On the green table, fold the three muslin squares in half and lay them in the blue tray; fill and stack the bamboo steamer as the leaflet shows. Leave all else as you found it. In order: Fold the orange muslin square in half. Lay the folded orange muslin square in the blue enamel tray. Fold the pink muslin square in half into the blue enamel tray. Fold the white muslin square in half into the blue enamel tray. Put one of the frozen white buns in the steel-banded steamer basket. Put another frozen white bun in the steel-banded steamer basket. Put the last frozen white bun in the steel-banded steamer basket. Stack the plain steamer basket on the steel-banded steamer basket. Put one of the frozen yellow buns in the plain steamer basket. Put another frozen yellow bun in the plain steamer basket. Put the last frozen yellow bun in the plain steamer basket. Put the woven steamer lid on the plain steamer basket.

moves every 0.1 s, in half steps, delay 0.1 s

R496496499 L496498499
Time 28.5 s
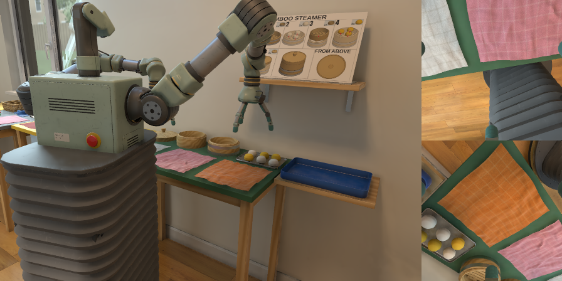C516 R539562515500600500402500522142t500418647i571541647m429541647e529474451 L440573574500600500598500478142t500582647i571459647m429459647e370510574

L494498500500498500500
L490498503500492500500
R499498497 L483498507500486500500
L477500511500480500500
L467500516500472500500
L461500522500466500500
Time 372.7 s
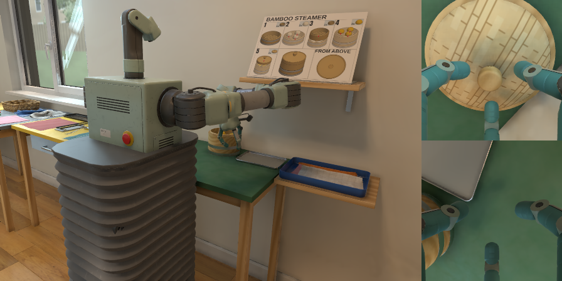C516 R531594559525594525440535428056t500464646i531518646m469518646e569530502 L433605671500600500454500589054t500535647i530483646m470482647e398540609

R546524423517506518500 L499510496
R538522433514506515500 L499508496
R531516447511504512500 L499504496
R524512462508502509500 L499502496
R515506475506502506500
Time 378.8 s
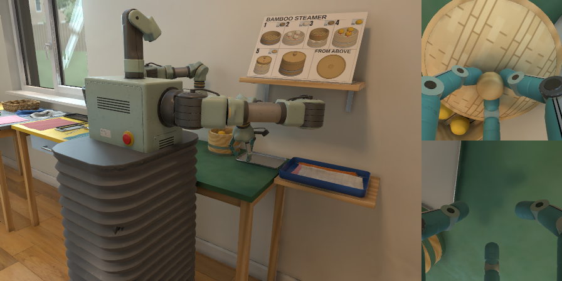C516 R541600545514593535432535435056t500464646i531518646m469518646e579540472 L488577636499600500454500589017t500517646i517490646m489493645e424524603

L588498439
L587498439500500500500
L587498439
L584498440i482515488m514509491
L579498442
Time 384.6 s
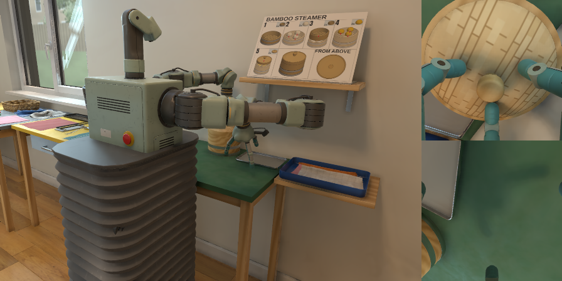C516 R541600545514593535432535435142t500418647i572541647m429541647e579540472 L521583615499600500454499589071t500544646i538478646m462478646e458528584

Lt500523500i523487500m482489501
Rt500501500 Lt500521500i521488499m484490501
Lt500513501i512493500
hold
Lt500504499
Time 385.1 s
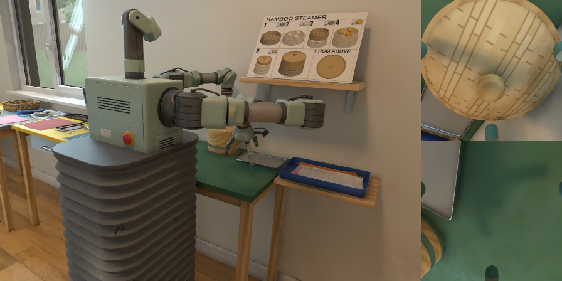C516 R541600545514593535432535435142t500418647i571541647m429541647e579540472 L521583615499600500454499589142t500579647i571459646m431460646e458528584

Lt500502499
hold
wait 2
L494496498
hold
L494492498
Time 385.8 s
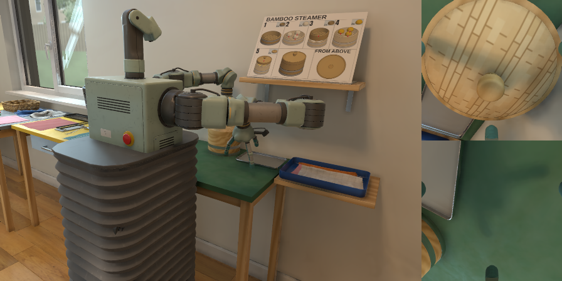C516 R541600545514593535432535435142t500418647i571541647m429541647e579540472 L521583615499600500454499589142t500582646i571459647m429459646e458528584

L493486496503500497500
L491478495506500494500
L486470491510500491500
L481466487510500489500
L474470483508500488500
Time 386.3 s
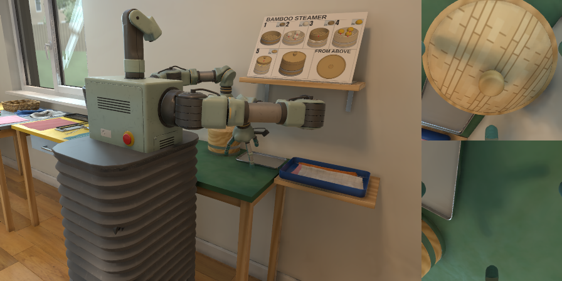C516 R541600545514593535432535435142t500418647i571541647m429541647e579540472 L521580615501600503454498589142t500582646i571459647m429459646e454526587

L469476481508500490500
L456482474506500489500
L442484472508500490500
L423486472508500488500
L405490474508500490500
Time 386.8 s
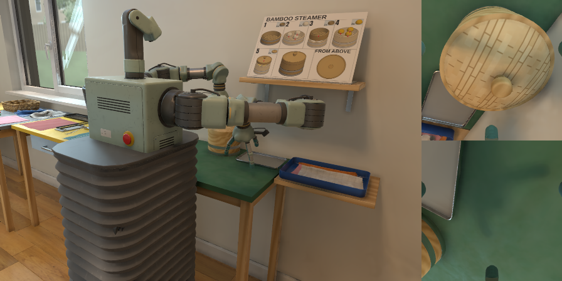C516 R541600545514593535432535435142t500418647i571541647m429541647e579540472 L514576611508599509454496589142t500582646i571459647m429459646e441523596

L395494481507500492500
L391500486504500493500
L389502490504500495500
L388504493504500495500
L388504493505500498500
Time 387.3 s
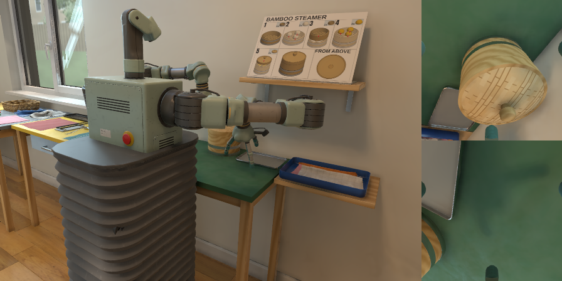C516 R541600545514593535432535435142t500418647i571541647m429541647e579540472 L495575608514598514454494588142t500582646i571459647m429459646e419524605

L387504495505500498500
L388504493505500498500
L390504494505500498500
L401504494505500498500
L413502496503500497500
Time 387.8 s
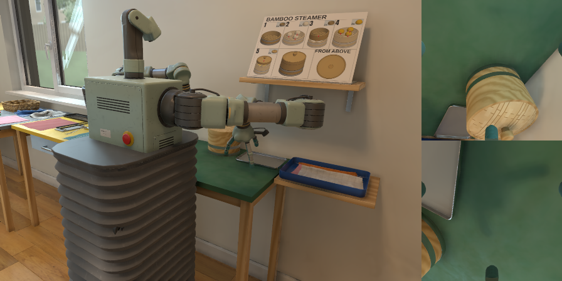C516 R541600545514593535432535435142t500418647i571541647m429541647e579540472 L474577607516597517453492588142t500582646i571459647m429459646e397526608

L432502496
L451500496503500499500
L470500496
hold
hold
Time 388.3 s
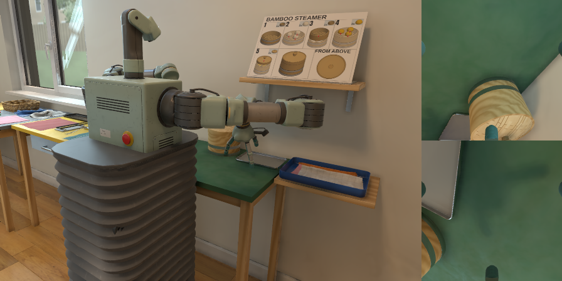C516 R541600545514593535432535435142t500418647i571541647m429541647e579540472 L463577606518597519453491588142t500582646i571459647m429459646e384527607

hold
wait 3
L502496501
hold
hold
L500498500
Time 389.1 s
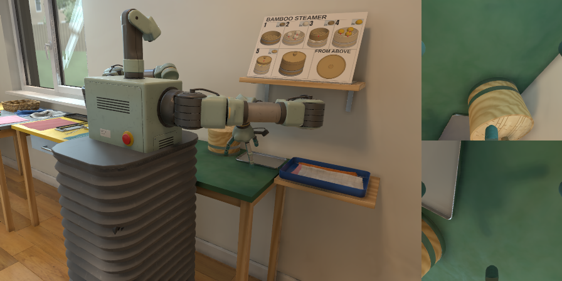C516 R541600545514593535432535435142t500418647i571541647m429541647e579540472 L463577607517597519453491588142t500582646i571459647m429459646e383527607

hold
hold
hold
hold
hold
